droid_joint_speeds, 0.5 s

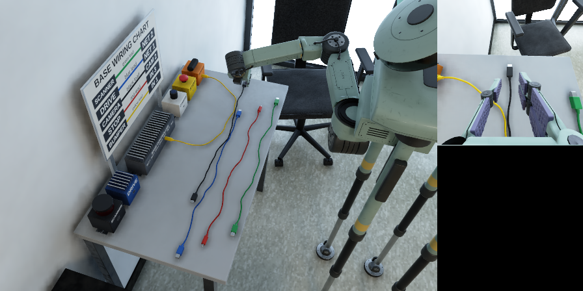R joints 78 106 -95 106 -110 97 115, 674 -354 71, 2 -61 -79, -100 -4 0, 34. Torso joints 600. Base. Camera 350 918 1093, 22 -63 -74, -95 -32 0

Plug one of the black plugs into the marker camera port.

[0.02, -0.09, -0.12, -0.10, -0.13, -0.13, -0.06, 0.78, 0.000, 0.000, 0.000, 0.000]
